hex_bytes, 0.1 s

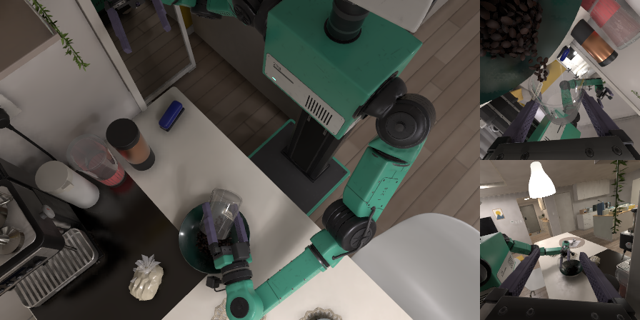R -188 587 461, 38 10 -92, -89 29 -34, 80. L -48 853 169, -24 15 96, -75 -65 -9, 75. Camera 970, 0 95 33, 100 0 0

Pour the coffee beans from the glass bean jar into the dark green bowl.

8008008008008008000007F58067FD7E47DD7E92F8
